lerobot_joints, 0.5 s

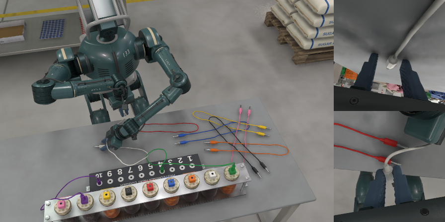R joints 116 22 -102 122 109 -76 88, 310 -32 941, 1 1 -100, 14 -99 -1, 14. L joints 90 5 -110 85 132 -37 121, 376 -171 836, -27 -66 -70, 92 -38 0, 35. Torso joints 316. Base. Camera 1255 -203 2050, -60 25 -76, 39 92 -1
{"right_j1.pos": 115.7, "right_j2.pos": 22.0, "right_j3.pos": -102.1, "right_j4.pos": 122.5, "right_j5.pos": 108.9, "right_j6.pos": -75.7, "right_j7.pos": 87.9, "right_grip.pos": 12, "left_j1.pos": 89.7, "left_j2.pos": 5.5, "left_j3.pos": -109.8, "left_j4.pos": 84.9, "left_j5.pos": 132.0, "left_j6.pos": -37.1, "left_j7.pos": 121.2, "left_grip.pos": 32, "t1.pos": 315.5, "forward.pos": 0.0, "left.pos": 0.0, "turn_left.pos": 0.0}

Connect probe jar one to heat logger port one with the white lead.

{"right_j1.pos": 115.7, "right_j2.pos": 22.0, "right_j3.pos": -102.1, "right_j4.pos": 122.4, "right_j5.pos": 108.8, "right_j6.pos": -75.7, "right_j7.pos": 87.7, "right_grip.pos": 0, "left_j1.pos": 90.0, "left_j2.pos": 5.0, "left_j3.pos": -110.4, "left_j4.pos": 84.8, "left_j5.pos": 131.7, "left_j6.pos": -36.9, "left_j7.pos": 121.7, "left_grip.pos": 23, "t1.pos": 315.3, "forward.pos": -0.1, "left.pos": -0.2, "turn_left.pos": 0.0}
